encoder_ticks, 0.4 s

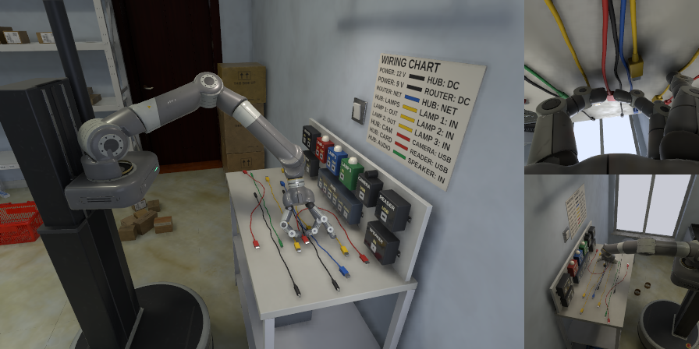R joints -41 71 -51 89 18 43 -16, 688 -53 16, 12 -49 -86, 99 1 13, 9, tips 0 -20 159, 30 98 174, 0 13 161, -30 94 177. Torso joints 781. Camera 507 -860 671, 4 89 -45, 100 -4 -1
1576,2852,1470,3057,2251,2538,1865,9,0,-20,159,30,98,174,0,13,161,-30,94,177,781

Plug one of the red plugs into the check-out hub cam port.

1594,2883,1472,2996,2207,2624,1844,12,0,-22,159,30,122,159,0,20,160,-30,117,163,780
